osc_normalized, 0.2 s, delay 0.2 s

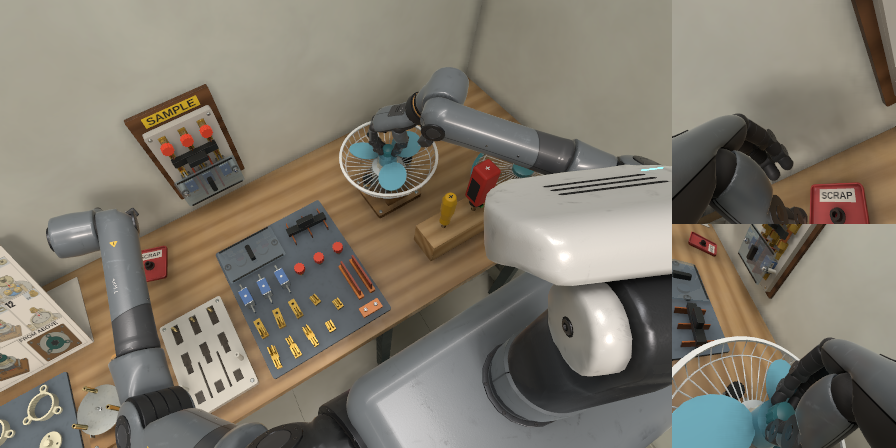R 574 -220 170, 2 0 -100, 82 57 2, 15, tips 16 28 123, 25 58 124, 6 61 124, -14 43 56. L 707 403 151, 1 0 -100, -98 -20 -1, 40, tips 17 -19 123, 26 -75 125, 6 -75 125, -13 -40 67. Base. Camera 58 140 928, 47 -18 -87, -50 -86 -9

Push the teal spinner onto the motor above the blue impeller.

[0.000, 0.000, 0.019, 0.000, 0.000, 0.000, 0.99, 0.000, 0.000, 0.000, 0.000, 0.000, 0.000, 0.000, 0.000, 0.000, 0.000, 0.000, 0.000, 0.000, 0.000, 0.000, 0.000, 0.000, 0.000, 0.18, 0.000, 0.000, 0.000, 0.000, 0.000, 0.000, 0.000, 0.000, 0.000, 0.000, 0.000, 0.000, 0.000, 0.000, 0.000]
